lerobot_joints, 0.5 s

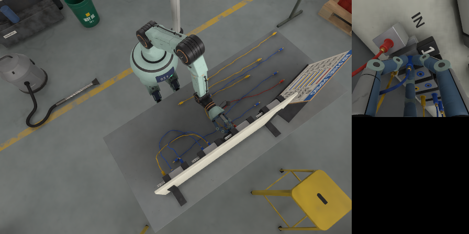R joints -9 54 114 8 -77 58, 655 79 960, 99 3 -10, 7 -86 50, 11, tips 0 -14 146, 11 5 146, -14 7 146. Torso joints 313. Base. Camera 844 -285 2083, -35 13 -93, 54 84 -8
{"j1.pos": -9.5, "j2.pos": 54.0, "j3.pos": 113.8, "j4.pos": 8.2, "j5.pos": -76.9, "j6.pos": 58.1, "grip.pos": 8, "thumb_x.pos": 0.0, "thumb_y.pos": -13.6, "thumb_z.pos": 145.9, "index_x.pos": 11.1, "index_y.pos": 5.2, "index_z.pos": 145.7, "middle_x.pos": -13.6, "middle_y.pos": 7.4, "middle_z.pos": 145.9, "t1.pos": 313.3, "forward.pos": 0.0, "left.pos": 0.0, "turn_left.pos": 0.0}

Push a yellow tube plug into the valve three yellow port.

{"j1.pos": -11.4, "j2.pos": 49.5, "j3.pos": 121.4, "j4.pos": 12.0, "j5.pos": -79.4, "j6.pos": 58.2, "grip.pos": 21, "thumb_x.pos": 0.0, "thumb_y.pos": -22.4, "thumb_z.pos": 146.6, "index_x.pos": 20.2, "index_y.pos": 11.2, "index_z.pos": 145.6, "middle_x.pos": -19.3, "middle_y.pos": 11.4, "middle_z.pos": 146.8, "t1.pos": 313.3, "forward.pos": -0.1, "left.pos": 0.0, "turn_left.pos": 0.0}
